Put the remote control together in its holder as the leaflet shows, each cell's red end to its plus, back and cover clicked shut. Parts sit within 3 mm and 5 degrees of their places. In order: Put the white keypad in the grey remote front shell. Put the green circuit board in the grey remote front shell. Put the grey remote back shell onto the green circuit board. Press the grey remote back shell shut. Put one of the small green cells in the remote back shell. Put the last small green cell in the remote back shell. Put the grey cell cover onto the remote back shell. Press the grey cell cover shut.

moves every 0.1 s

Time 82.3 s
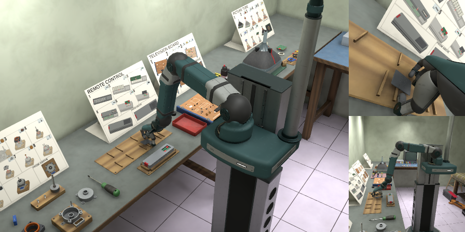C535 R466844686496600498443499582030t516516607i516578608m507543574e503708644

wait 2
Rt500505500i501496500
hold
Ri500495500
Rt500503500i500495500
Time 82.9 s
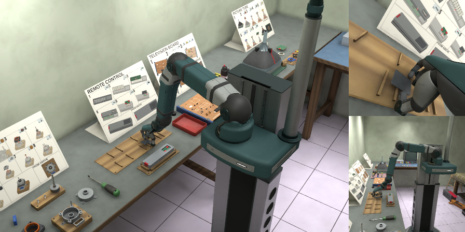C535 R466844686496600498443499582023t516520607i517574608m507543574e503708644

Ri501495500
Rt501502500i501495500
Rt500498499i500499499
Rt500500499i500498499m500500499
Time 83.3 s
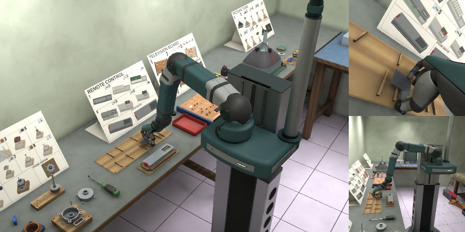C535 R466844686496600499443499582020t517521607i517570608m507543574e503708644

R500499500t500502498i500497498m500500497
R500494500t500503499
R500488500t501504499i501496499m500500497
R500480500t500503500m500500497
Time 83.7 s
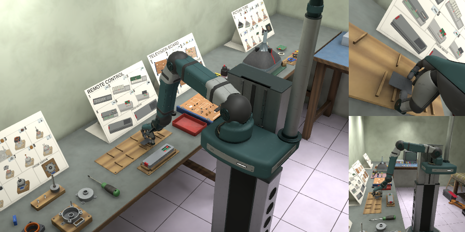C535 R466842686496600499443499582019t517522606i517569607m507543571e503706644

R501474499t500503500i501495499m500500497
R509471492501497498500t500503500m500500497
R518472484503494496500t500503500i500497500m500500497
R527482477505491495500t501504501i500497502m499500507
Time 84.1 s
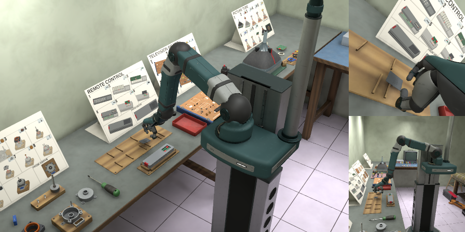C535 R469830683499600501440499580012t517526606i518564606m507543567e505694642

R531494474506490494500t501504501i500497502
R520501482t500504500i500496501
R507501494501498498500t500504500i500495500m500501502
Rt500503500i501494500
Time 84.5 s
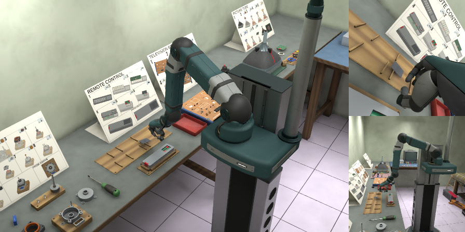C535 R478829676504600507433498574005t517531606i518560608m506543574e507690641

Rt500503500i501495500
R500500500500500500500t500503500i501494500
Ri500495499
Rt500501499i500497498m500500499
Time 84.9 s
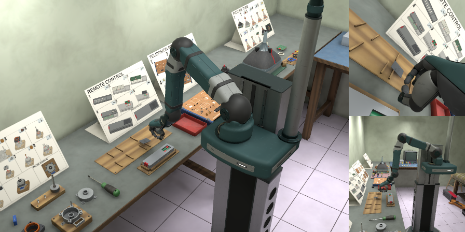C535 R478829676504600507433498574000t517535607i519553608m506544574e507690641

R499500499t500499500i499507500m501500500
R488501494499499501500t499487500i497520500m500500501
R473502487498498503500t498483501i497524501m500500501
R462502482497498504500t498486501
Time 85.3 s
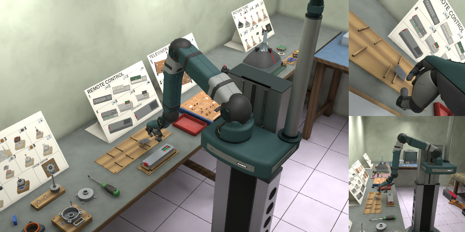C535 R473829673502600505432498573017t516525607i517570608m506543575e504691639

R457502480496497504500t498491500i499508499
R456502478496497504500t499496500
R456502478496498504500t500498500
R456503478496498504500t501499500
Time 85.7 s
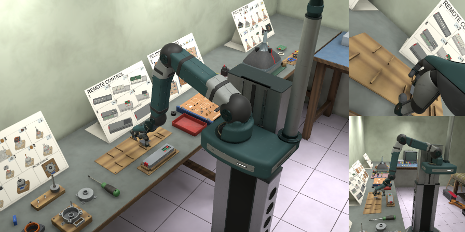C535 R455830665497600499429498571029t515516607i516578607m506544575e495693632

R456503478496498504500
R459502480496498503500
R465502482496499502500
R477501488
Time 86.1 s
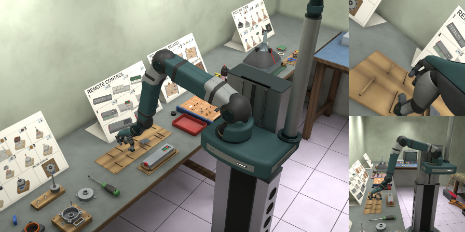C535 R438832657493600493428500569030t516516607i516578607m506544575e489697626

R490500495499500501500
hold
hold
B498500500
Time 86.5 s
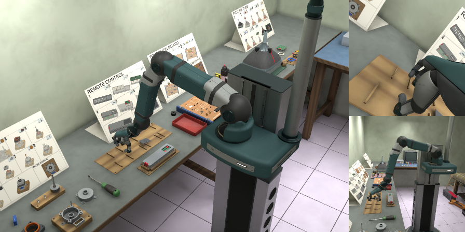C535 R436832656492599492428500569030t516516607i516578607m506544575e488697625

R500500499 B488500500
B473500500
B458500500
B448500500
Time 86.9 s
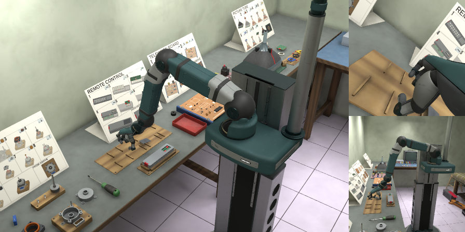C535 R442832663492599493428500569030t516516607i516578607m506544575e494697632

B443500500
B443500500
B447500500
B457500500
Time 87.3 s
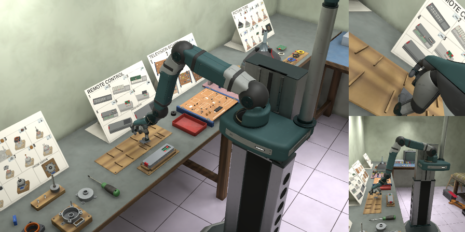C535 R457832681492599492428500569030t516516607i516578607m506544575e509697650

B470500500
B486500500
hold
hold
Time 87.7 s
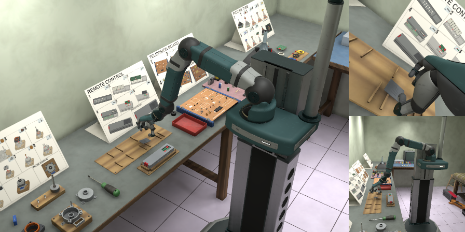C535 R462832687492599492428500569030t516516607i516578607m506544575e515697656

hold
hold
hold
hold
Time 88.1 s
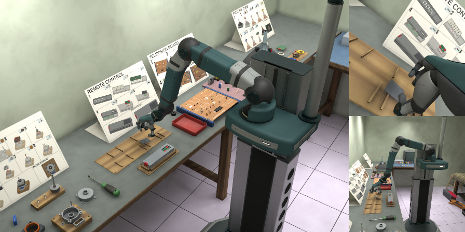C535 R462832687492599492428500569030t516516607i516578607m506544575e514697656

R500511500
R501522500
R500525499
R499521499
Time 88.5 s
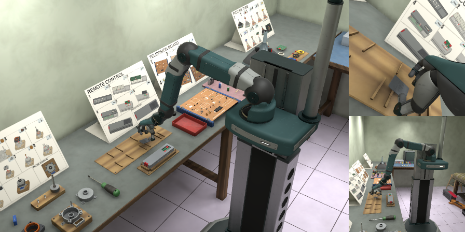C535 R462839687492599492428500569030t516516607i516578607m506544575e513703657

R499516498
R499511499
R499506500
R500502500500500500500
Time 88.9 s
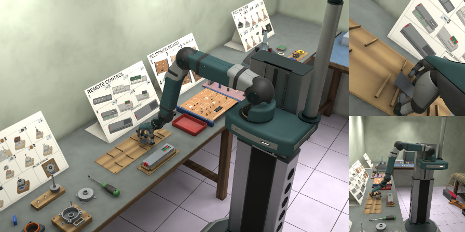C535 R462844686492599492428500569030t516516607i516578607m506544575e512708657

hold
hold
Rt501504499i501495500
Rt501505499
Ri501495500
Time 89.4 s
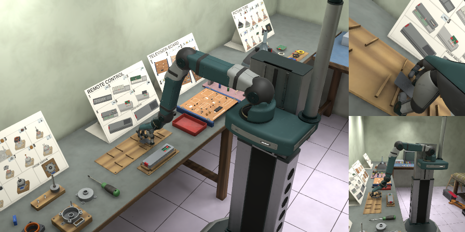C535 R462844686492599492428500569025t517519606i517574607m506544575e512708657

Rt500504500i500495500
Ri500495500
Ri500495500
Rt500498500i500499500m500500499
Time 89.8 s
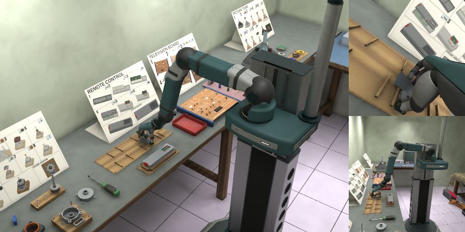C535 R462844686492599492428500569019t516522607i517569608m506544575e512708657

Rt500500499i500499499m500500498
Rt500502499i500497499m500500497
R500497500m500500497
R500492500t501504499i501496499m500500497
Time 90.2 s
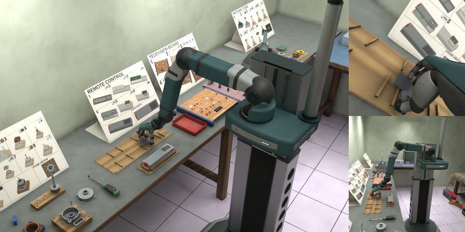C535 R462843686492599492428500569019t516522606i517568607m506544572e512708657

R500488500m500500497
R500487500m500500497
R500492500i500496499m500500497
Rt499502499m500500497
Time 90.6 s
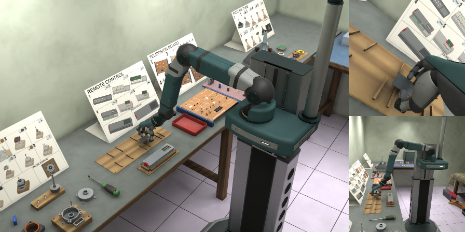C535 R462839686492599492428500569018t518523606i517569608m506544568e513704657

hold
hold
R504482496t500503499i501494498m500501498
R511467490
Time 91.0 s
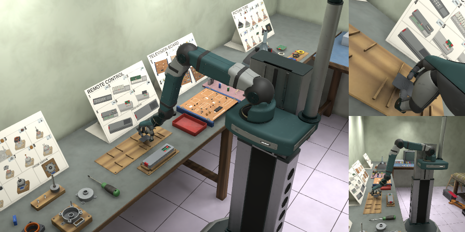C535 R463837686492599492428500569018t517523606i517569608m506544566e513701656

R524472479501498500500
R537489469501497500500m500500498
R542499463501497499500
R543502463501497499500
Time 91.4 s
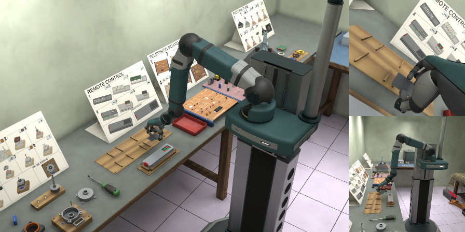C535 R476829674492599494426498567018t517523607i517568608m506545563e515691654

R539502466501497500500
R533502470501497500500
R520502482
R507501493
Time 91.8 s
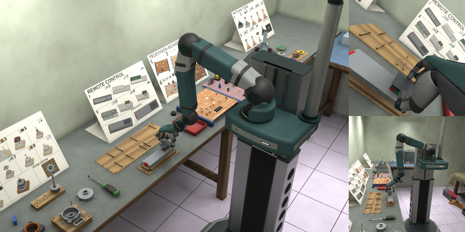C535 R489830663492600495423497564018t517523607i517568608m506545563e514690652

hold
hold
R500507500499500498500
R500514500498500497500
